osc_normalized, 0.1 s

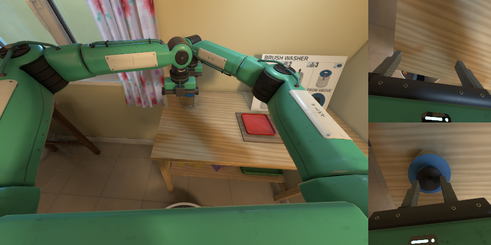R 757 -59 117, 0 0 -100, 1 -100 0, 42. L 542 -1 160, 0 0 -100, 0 -100 0, 110. Camera 135 -3 508, 66 -2 -75, -3 -100 0

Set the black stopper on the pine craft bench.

[0.002, 0.000, -0.002, 0.000, 0.000, 0.000, 0.97, 0.000, 0.000, 0.000, 0.000, 0.000, 0.000, -1.00]
